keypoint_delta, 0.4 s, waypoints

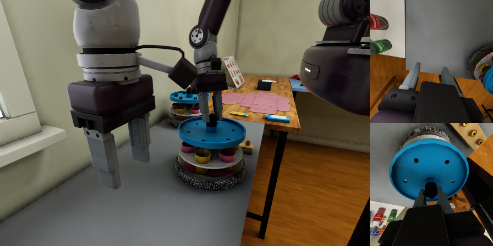R 78 194 516, 12 94 -32, 94 -1 34, 31. L -85 159 232, 0 100 0, 43 0 90, 55. Base. Camera 370, 0 38 93, 100 1 0

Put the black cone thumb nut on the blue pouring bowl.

R501501500489500498508500503 L500500500500500501500500501 B501500500
